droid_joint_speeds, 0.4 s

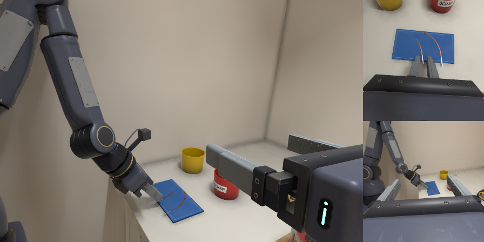R joints 16 26 12 98 59 80 60, 451 -72 288, -6 99 -10, 100 6 -2, 110. L joints 10 25 6 141 36 -36 138, 423 243 33, 64 11 -76, 16 -99 0, 15. Torso joints 473. Camera 277 -252 384, 37 88 -28, 93 -37 6

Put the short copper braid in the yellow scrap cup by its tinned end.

[0.00, 0.00, 0.00, 0.00, 0.00, 0.00, 0.00, 0.00, 0.07, 0.15, 0.02, -0.01, -0.14, -0.11, 0.10, 0.86, 0.000]
